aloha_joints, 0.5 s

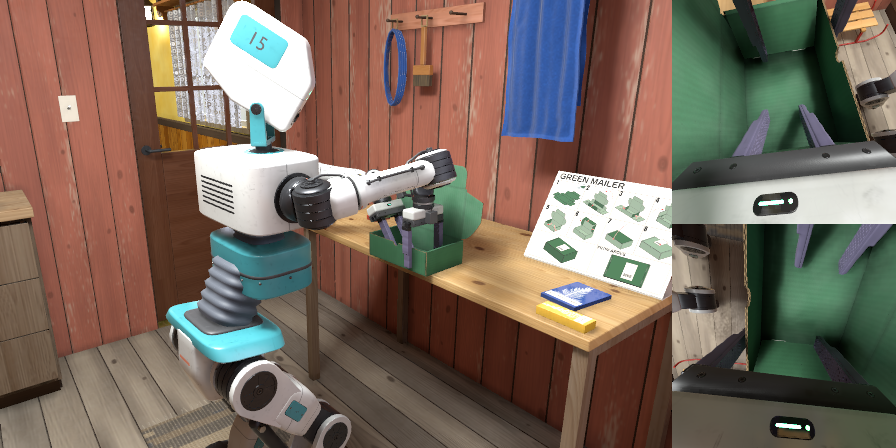R joints 101 18 -114 74 -75 75 -36, 543 -117 789, 0 -3 -100, 100 -5 0, 116. L joints 83 20 -94 57 -60 62 -65, 586 10 779, -2 -59 -81, -100 3 0, 55. Torso joints 250. Base. Camera -591 -1115 1357, 60 75 -29, 78 -63 -1
[1.444, 0.346, -1.643, 0.999, -1.040, 1.079, -1.133, 0.43, 1.762, 0.319, -1.988, 1.284, -1.308, 1.315, -0.633, 0.91, 0.250, 0.000, 0.000, 0.000]

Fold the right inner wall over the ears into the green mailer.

[1.422, 0.339, -1.657, 0.983, -1.052, 1.084, -1.158, 0.43, 1.753, 0.362, -2.022, 1.300, -1.324, 1.301, -0.655, 0.91, 0.249, 0.000, 0.000, 0.000]
